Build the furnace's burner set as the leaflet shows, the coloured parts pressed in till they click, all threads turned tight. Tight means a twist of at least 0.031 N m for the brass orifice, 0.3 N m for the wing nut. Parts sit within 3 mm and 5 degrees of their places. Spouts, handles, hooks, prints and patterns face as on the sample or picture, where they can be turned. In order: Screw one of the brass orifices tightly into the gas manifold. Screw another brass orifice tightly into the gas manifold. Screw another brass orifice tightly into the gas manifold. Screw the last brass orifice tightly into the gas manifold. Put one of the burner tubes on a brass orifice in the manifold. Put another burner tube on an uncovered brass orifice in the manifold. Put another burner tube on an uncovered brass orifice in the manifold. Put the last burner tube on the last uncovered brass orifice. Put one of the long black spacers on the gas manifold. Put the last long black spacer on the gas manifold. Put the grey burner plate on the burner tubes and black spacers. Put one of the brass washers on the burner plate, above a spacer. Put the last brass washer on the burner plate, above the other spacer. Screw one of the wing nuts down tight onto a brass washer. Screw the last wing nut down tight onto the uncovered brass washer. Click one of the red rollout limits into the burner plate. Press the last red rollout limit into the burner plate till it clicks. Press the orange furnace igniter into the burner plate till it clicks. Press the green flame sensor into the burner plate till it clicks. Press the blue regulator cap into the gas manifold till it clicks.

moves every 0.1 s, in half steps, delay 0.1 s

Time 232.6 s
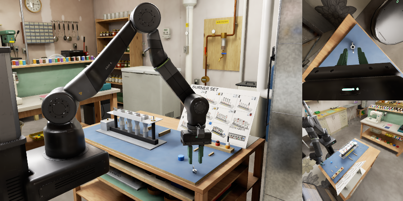C513 R542618478500600500401500488029e495480485

hold
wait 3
R497498503
hold
hold
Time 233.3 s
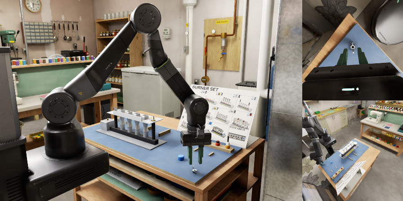C513 R542618479500600500401500488029e495480486

hold
R496510499
R496524499500498500500
R497532500
R497532500
